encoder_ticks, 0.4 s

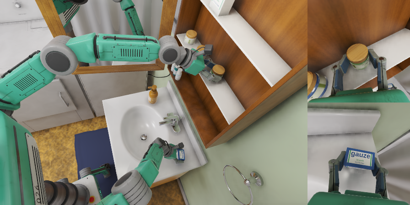R joints 91 -13 22 55 -102 -45 120, 712 -121 58, 63 -32 -71, -46 -89 0, 58. L joints 127 -6 29 40 -6 -23 -15, 822 22 590, 80 -44 -41, -48 -88 0, 46. Torso joints 394. Base. Camera 378 -240 1058, 30 44 -85, 89 -45 8
3087,1900,2300,2671,887,1536,3416,58,3488,1984,2376,2508,1983,1785,1874,46,394,0,0,2048

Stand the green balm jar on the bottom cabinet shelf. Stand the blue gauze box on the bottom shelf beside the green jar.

3086,1900,2301,2669,889,1536,3413,48,3488,1983,2376,2508,1983,1785,1874,38,394,0,0,2048
